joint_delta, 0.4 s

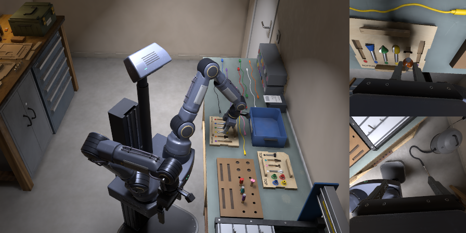R joints -27 -11 -21 97 -24 96 5, 312 -318 358, 0 0 -100, 0 -100 0, 110. L joints 54 13 1 113 -23 55 -9, 206 467 79, -24 -13 -96, 45 -89 1, 27. Torso joints 537. Base. Camera 685 -892 1426, -39 64 -66, 85 52 0

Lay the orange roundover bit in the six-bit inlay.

L500507498498497496504495 B500500500
